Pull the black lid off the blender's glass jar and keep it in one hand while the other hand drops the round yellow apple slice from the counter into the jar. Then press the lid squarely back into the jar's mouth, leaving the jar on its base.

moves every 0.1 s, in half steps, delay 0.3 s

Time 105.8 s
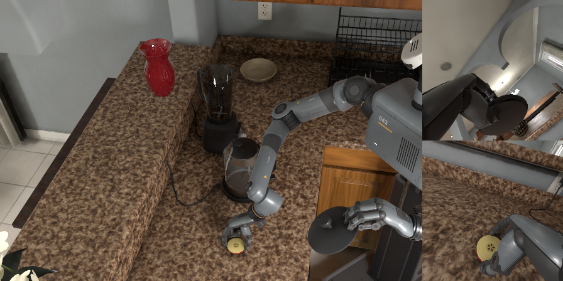C543 R494878514491593464406504533038t517510624i527584626m506545565r487542558e545809607 L567755443410543502542590486014t517469623i525438624m506438624r486442621e698726453

R490404537486516496500
R490404544484520497500
R490406546484520495500
R488406546484520495500
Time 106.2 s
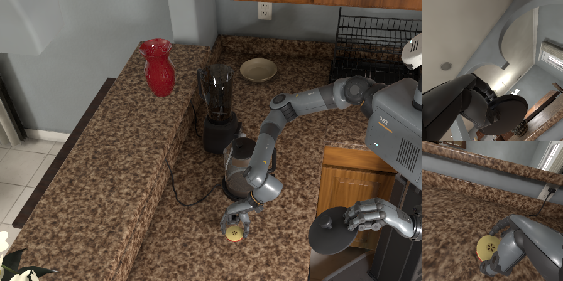C543 R492860518489591460408506539038t517510624i527584626m506545565r487542558e543801615 L567755443410542502542590486014t517469623i525438624m506438624r486442621e698726453

R488406546484522495500
R488406544484522497500
R488406544484520497500
R489408548482520498500e517466537
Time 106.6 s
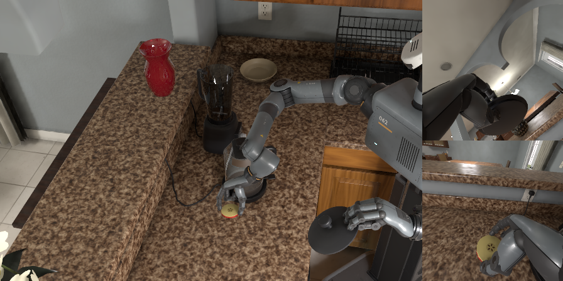C543 R490841526486586452415514550038t517510624i527584626m506545565r487542558e544794623 L567755443410542502542590486014t517469623i525438624m506438624r486442621e698726453

R490410550482520498500e519464536
R493412553485520499500e521458537
R492414558485518501500
R492418564484518503500
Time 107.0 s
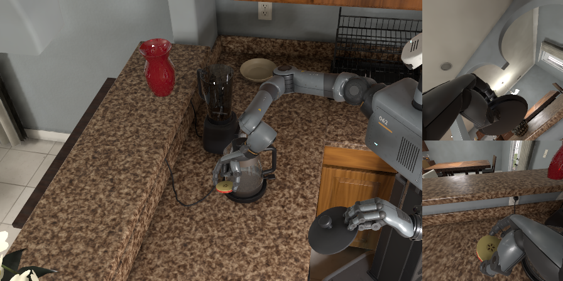C543 R487818538478579443426524562038t517510624i527584626m506545565r487542558e548783634 L567755443410543502542590486014t517469623i525438624m506438624r486442621e698726453

R496422569484518503500e541454545
R497428573487516506500e552456548
R500436574488514508500e553478543
R503442575489514510500e550522540
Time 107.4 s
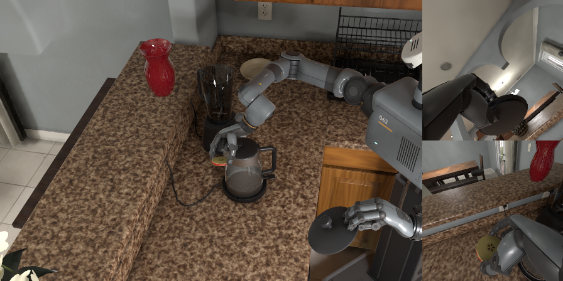C543 R484799551468571437435532569038t517510624i527584626m506545565r487542558e556772643 L567755443410543502542590486014t517469623i525438624m506438624r486442621e698726453

R502448586490514514500e548560536
R501456595491512518500e553576532
R503464601494512519500
R504472604494512521500
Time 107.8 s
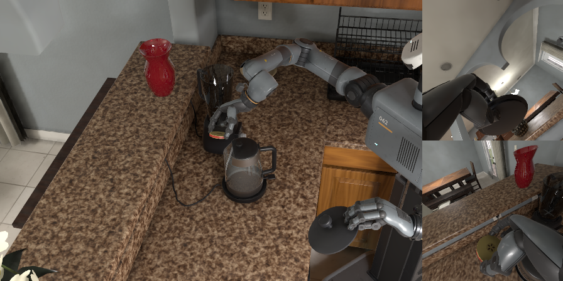C543 R484785568457563435441534573038t517510624i527584626m506545565r487542558e567775652 L567755443409542502542590486014t517469623i525438624m506438624r486442621e698726453

R507482606495510523500t502505500
R508488605498508524500
R508490605498508524500
R508490605498508524500
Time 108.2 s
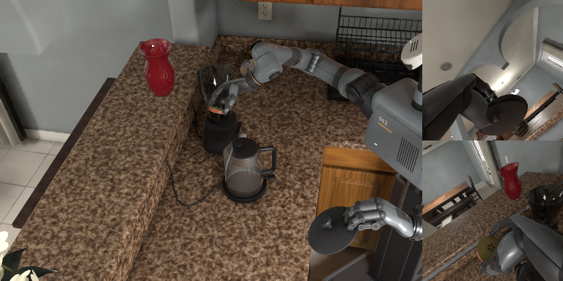C543 R484777590443552436442530576038t517510624i527584626m506545565r487542558e581793657 L567755444410543502542590486014t517469623i525438624m506438624r486442621e698726453

R508490605498508524500
R510492604498508524500
R510496602498508526500
R508502603498508526500
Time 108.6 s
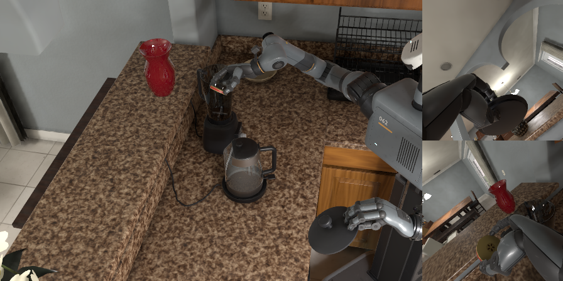C543 R486774611433541439442521578038t518510624i527584626m506545565r487542558e593804657 L567755444410543502542590486014t517469623i525438624m506438624r486442621e698726453

R508510603497508528500
R508516599496508531500
R506522593497508528500
R506520578498508524500
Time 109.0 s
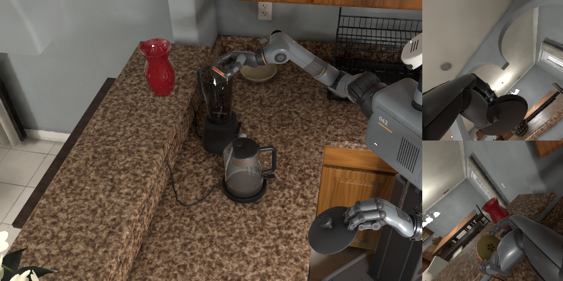C543 R488773637421524443444510582038t518510624i527584626m506545565r487542558e610817652 L567755443410543502542590486014t517469623i525438624m506438624r486442621e698726453

R504516556498506520500
R502508531498504511500
R499502511
Rt500505499i500495499
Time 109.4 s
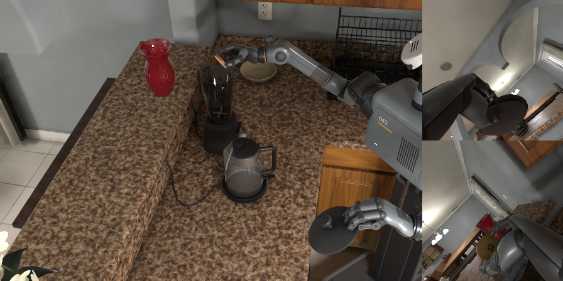C543 R489777656415507448448501585038t518510624i527584626m506545565r487542558e615823646 L567755444410543502542590486014t517469623i525438624m506438624r486442621e698726453

hold
hold
Rt500507500i499493500
Rt500505500i499495500
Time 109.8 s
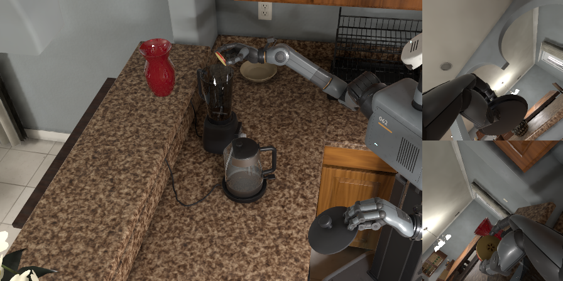C543 R489778659414504449449500586038t518510624i527584625m506545565r487542558e615824645 L567755443410543502542590486014t517469623i525438624m506438624r486442621e698726453

Rt500501500i500499500
Rt501499500i500501500
Rt501498500i500502500
Rt500498500i500502500
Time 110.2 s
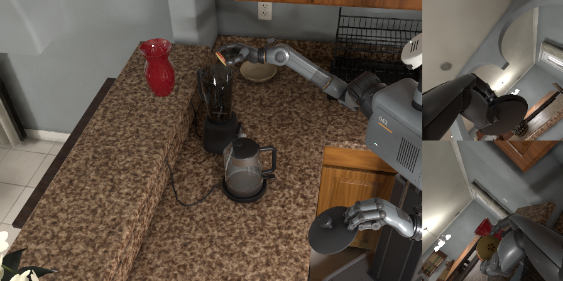C543 R489778659414504449449500586038t517510623i527584625m506545565r487542558e615824645 L567755443410543502542590486014t517469623i525438624m506438624r486442621e698726453

Rt500497500i500503500
Rt500494500i501504500m500499503r500499503
Rm500500506r500499505
Rm500499507r500499506
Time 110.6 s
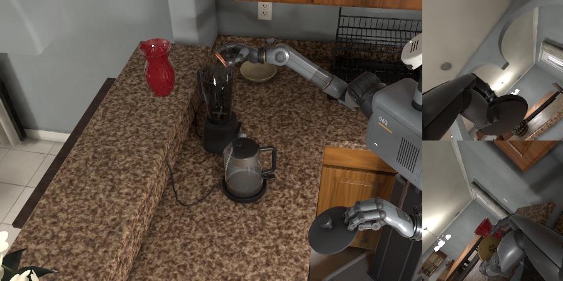C543 R489778659414504449449500586041t517508623i527586625m506545565r487542558e615824645 L567755443410543502542590486014t517469623i525438624m506438624r486442621e698726453

Rm500500506r500499505
hold
Rr500500502
Rm500500501
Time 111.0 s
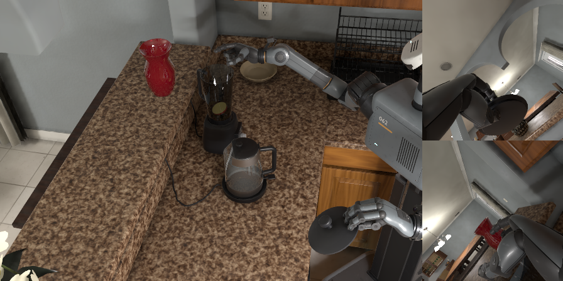C543 R489778659414504449449500586047t517503623i527590625m506544572r487541563e615824645 L567755443410543502542590486014t517469623i525438624m506438624r486442621e698726453

Rr500500501
hold
hold
hold
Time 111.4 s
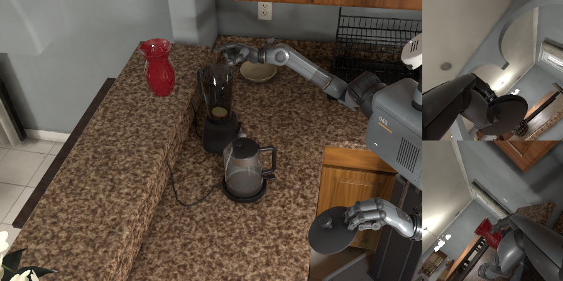C543 R489778659414504449449500586048t517503623i527590625m506544574r487540566e615824645 L567755443410543502542590486014t517469623i525438624m506438624r486442621e698726453

hold
hold
Ri500501500m500500501
Rt500497500i500505500m500501509r500499504
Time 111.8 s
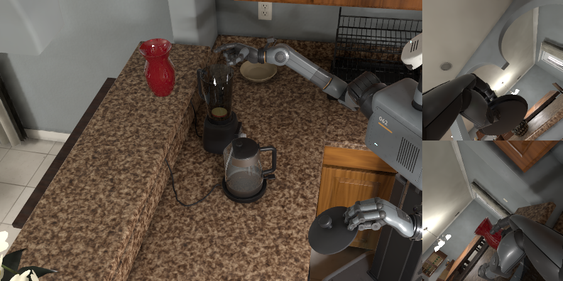C543 R489778659414504449449500586048t517503623i527590625m506544575r487540566e615824645 L567755443410543502542590486014t517469623i525438624m506438624r486442621e698726453

Rt500491500i501510500m500513532r501499521
Rt500487499i501513499m500541546r499523547
Rt500488498i501511498m500554537r496558549
Rm500548518r495560531
Rm500528503r496544508
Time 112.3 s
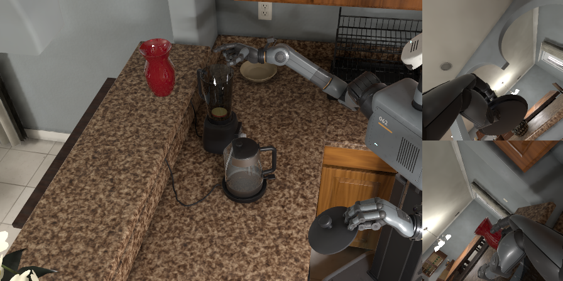C543 R489778659414504449449500586060t517497623i528598625m506548597r487538580e615824645 L567755443410543502542590486014t517469623i525438624m506438624r486442621e698726453

Rm500513500r498519499
Rr499509499
hold
hold
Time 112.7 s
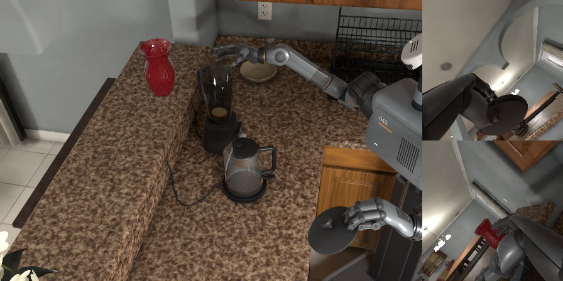C543 R489778659414504449449500586096t517488622i529606623m506604625r483601622e615824645 L567755443410543502542590486014t517469623i525438624m506438624r486442621e698726453

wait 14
R501498497t500502501i500499501 L501500502
R505488484504496499500t500514502i499489501m500494499r501494500 L495500510500502500500
R507474466508490499500t500519502i498484502m500488500r501489500 L490500520500506500500
R510462444512484498500i499489500m500488500r501490499 L487502530500508500500
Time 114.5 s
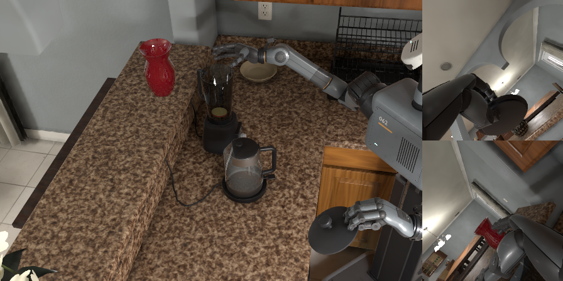C543 R489778659414504449449500586096t517487621i529606623m506607625r482607621e615824645 L567755443410543502542590486014t517469623i525438624m506438624r486442621e698726453

R513454426513478495500t500512500i499491500m500488500r501490499e492476520 L481504538500508500500
R514454419517474494500t500512500i499490500m500488500r501489500e488474521 L476506546500512500500
R514462417520472495500t500508500i499488500m500488500r501488500 L474506553500514500500
R513472420521470495500t500506500i499489500m500488500r501488500 L473506556501514502500t501484495m500504498r500501500
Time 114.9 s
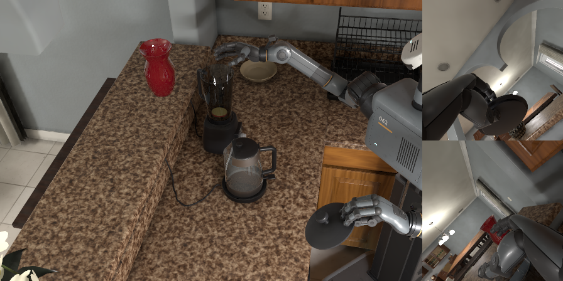C543 R491772651418507443443496582074t517504624i528592625m506597625r483597621e616821648 L565756448410543506541590484014t517469623i525438624m506438624r486442621e698728451

R513480426521470495500t500503500i500496500m500489500r501488500 L473506558500514500500
R511484428521470495500i500495500m500495500r500495500 L473504556500514500500
R511486428521470495500t500502500m500496500r500496500 L473502556501514502500
R510488429520472495500t500499500i500499500m500499500r500498500 L471502557501514502500
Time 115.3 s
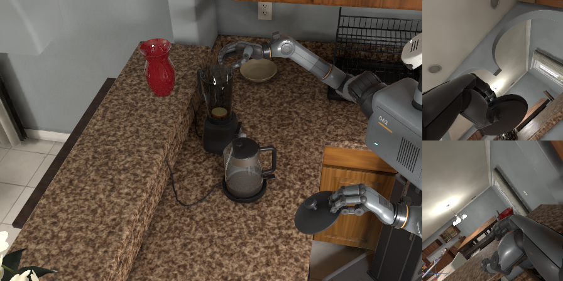C543 R494764631434521428425487565048t517515624i526578625m506580625r484581621e612814653 L559757461411543515539590480014t517469623i525438624m506438624r486442621e694745436

R508488432519472494500t500504500i500497500m500497500 L470506561500514500500
R508488432521470493500t500501500i500499500m500499500 L469506564499514498500
R510488431521470495500t500503500i500498500 L470504561500514500500
R511488428520470495500t500501500i500501500m500501500 L473504558500514500500
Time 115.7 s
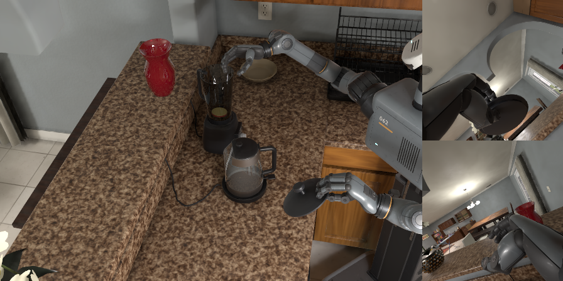C543 R498761614452536420412481544043t517516624i526575625m506575625r485576621e605807657 L553758474413542525536590476014t517469623i525438624m506438624r486442621e684763426

R511488427520470495500 L473506558500516500500
R511488427520472495500 L473506558500516500500
R511488428521472495500 L473506556500514500500
R510488429521470493500 L471504558500512500500
